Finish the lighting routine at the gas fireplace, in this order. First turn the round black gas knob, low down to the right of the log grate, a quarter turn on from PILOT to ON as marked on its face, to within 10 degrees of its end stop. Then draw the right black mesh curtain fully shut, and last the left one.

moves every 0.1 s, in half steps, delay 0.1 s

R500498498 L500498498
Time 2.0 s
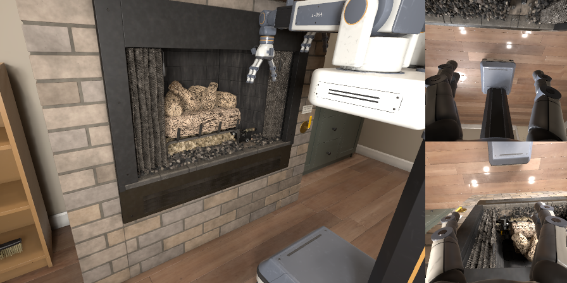C522 R615502536501600499416500446126t500425646i512574647m488574647e627449517 L557534528499600500584501554126t500575645i512426647m488426647e565475503

R500500498 L500500498
R500504498e500506500 L502504498e500506500
R502512498e500514500 L502510500e500514500
R502518498e500522500 L502518500e500522500
R500524500e500528500 L500526498e498526500
R500532500e500534500 L500532498e500534500
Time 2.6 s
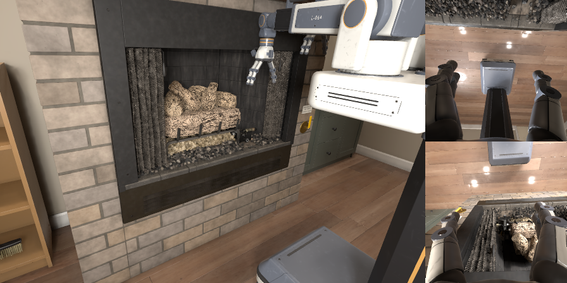C522 R615506536501600499416500446126t500425646i512574647m488574647e627454517 L557539528499600500584501554126t500575645i512426647m488426647e565479503

R500538498e500540500 L500536498e500538500
R502544498e502546498 L502544500e500544500
R502548498e500550498 L500550500e500550500
R500556498e500554498 L500556498e500556500
R500546498e500546500 L500544498e500546498
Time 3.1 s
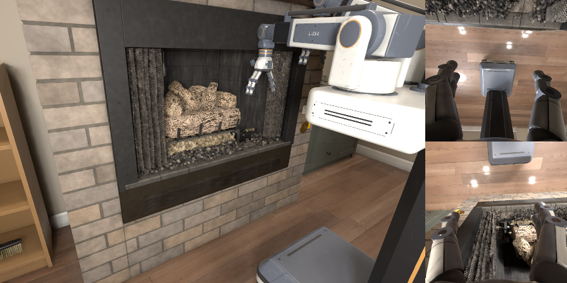C522 R615519536501600499416500446126t500425646i512574647m488574647e627466517 L557551528499600500584501554126t500575645i512426647m488426647e565492503

R500538498e500540500 L502536498e500540500
R502538498e500542500 L502540498e500542500
R502538498e500540500 L500540498e502542498
R500532500e500534500 L500532500e500534500
R500538500e500540500 L500536500e500540500
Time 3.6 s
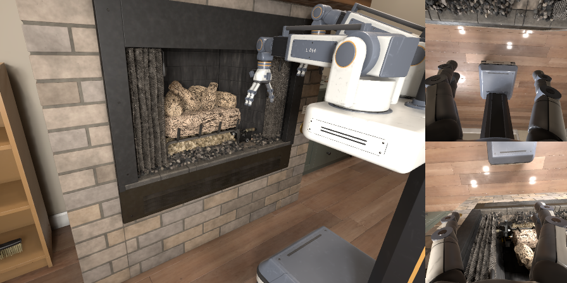C522 R615529536501600499416500446126t500425646i512574647m488574647e627477517 L557561528499600500584501554126t500575645i512426647m488426647e565502503

R500544498e500546500 L502544498e500546500
R502542498e500544498 L502542498e500544500
R502536498e500540500 L500538498e500540500
R502536498e500538500 L500536500e500540500
R500534498e500536500 L500534500e500536500
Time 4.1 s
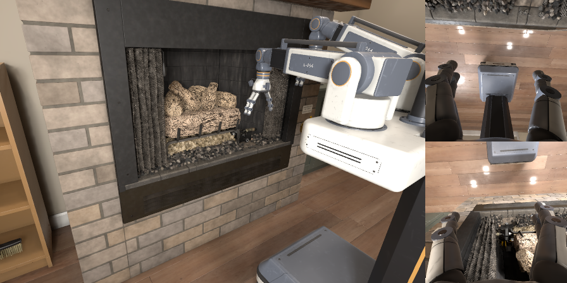C522 R615540536501600499416500446126t500425646i512574647m488574647e627488517 L557572528499600500584501554126t500575645i512426647m488426647e565513503

R500534500e500538500 L502534498e500536500
R500540500e500542500 L500540498e500542498
R500542498e500544500 L500540498e500544500
R500542498e500544498 L500542500e500544500
R502540498e500544500 L502542500e500544500
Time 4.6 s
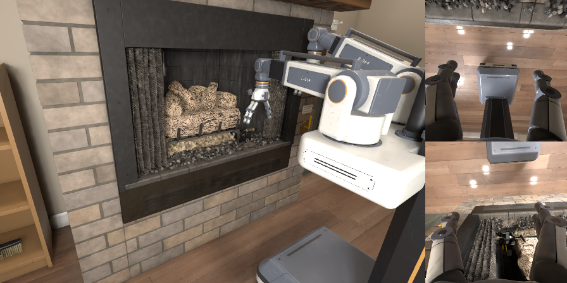C522 R615551536501600499416500446126t500425646i512574647m488574647e627499517 L557583528499600500584501554126t500575645i512426647m488426647e565524503

R502544498e500546500 L502544500e500546500
R500538498e500540500 L500536498e500540500
R500538500e500542500 L500538498e500540498
R500542500e500544500 L500542498e500544500
R502544498e500546500 L500544500e500546500
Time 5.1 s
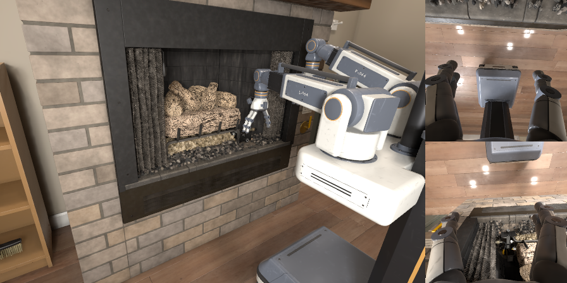C522 R615562536501600499416500446126t500425646i512574647m488574647e627510517 L557594528499600500584501554126t500575645i512426647m488426647e565536503

R500538498e500540500 L500538500e500540500
R500536498e500538500 L500536498e500540500
R500538500e500542500 L502538498e500542498
R502540500e500544500 L502540498e500544500
R502542498e500544500 L500542500e502546500
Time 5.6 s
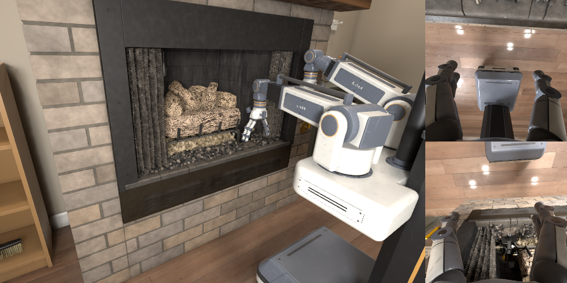C522 R615575536501600499416500446126t500425646i512574647m488574647e627521517 L557607528499600500584501554126t500575645i512426647m488426647e565547503

R500540498e500542498 L500540500e500542500
R500544498e500544500 L500542500e500546498
R500540500e500542500 L500540498e500542498
R500540500e500542500 L500542498e500544498
R500542498e500544500 L500542498e500544500
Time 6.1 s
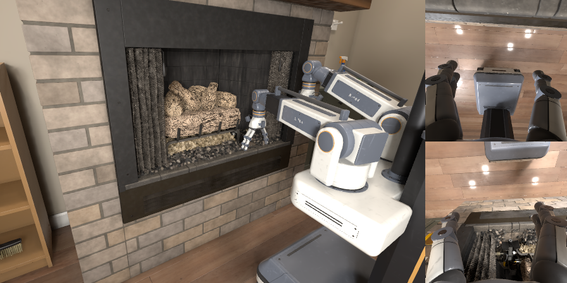C522 R615585536501600499416500446126t500425646i512574647m488574647e627533517 L557617528499600500584501554126t500575645i512426647m488426647e565558503

R502538498e500540498 L502536500e500538500
R502534498e500536500 L502534500e502538500
R500532500e500534500 L500534500e500536500
R500528500e500532500 L500528498e500532500
R500522498e500526500 L500522498e500526500
